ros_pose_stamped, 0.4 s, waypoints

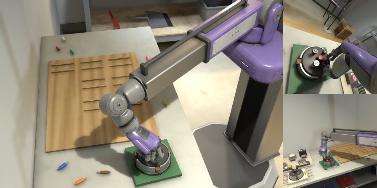R 668 292 945, 0 0 -100, -66 75 0, 32, tips 15 23 122, 25 70 124, 5 70 122, -9 31 78, -18 32 70. Base. Camera 997 916 1847, -32 -67 -67, -90 43 0
pose: {position: {x: 0.6681, y: 0.2922, z: 0.9453}, orientation: {x: -0.353, y: 0.936, z: 0.000, w: 0.002}}
gripper: {position: 0.0318}
thumb: {thumb_x: 0.0152, thumb_y: 0.0233, thumb_z: 0.1219}
index: {index_x: 0.0248, index_y: 0.0702, index_z: 0.1238}
middle: {middle_x: 0.0053, middle_y: 0.0699, middle_z: 0.1219}
ring: {ring_x: -0.0088, ring_y: 0.0315, ring_z: 0.0785}
little: {little_x: -0.0181, little_y: 0.0319, little_z: 0.0699}
base: {forward: 0.0000, left: 0.0000, turn_left: 0.000}

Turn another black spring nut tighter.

pose: {position: {x: 0.6687, y: 0.2924, z: 0.9514}, orientation: {x: -0.390, y: 0.921, z: 0.002, w: 0.004}}
gripper: {position: 0.0279}
thumb: {thumb_x: 0.0142, thumb_y: 0.0253, thumb_z: 0.1218}
index: {index_x: 0.0242, index_y: 0.0694, index_z: 0.1233}
middle: {middle_x: 0.0064, middle_y: 0.0687, middle_z: 0.1223}
ring: {ring_x: -0.0088, ring_y: 0.0313, ring_z: 0.0782}
little: {little_x: -0.0180, little_y: 0.0321, little_z: 0.0706}
base: {forward: -0.0001, left: 0.0001, turn_left: 0.000}
